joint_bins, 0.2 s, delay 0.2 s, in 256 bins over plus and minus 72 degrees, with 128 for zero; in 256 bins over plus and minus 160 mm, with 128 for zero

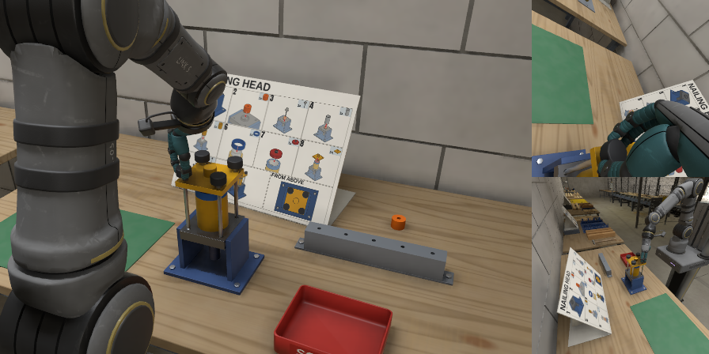R joints -1 5 10 117 35 31 -59, 461 143 221, 0 -2 -100, 72 69 -1, 20, tips 14 23 104, 21 55 106, 6 57 105. Torso joints 567. Base. Camera -174 -268 605, 82 33 -47, 38 -93 0

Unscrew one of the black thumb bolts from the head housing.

129 144 131 106 117 156 103 17 128 128 128 128 128 128 128 128 128 128 128 128 128
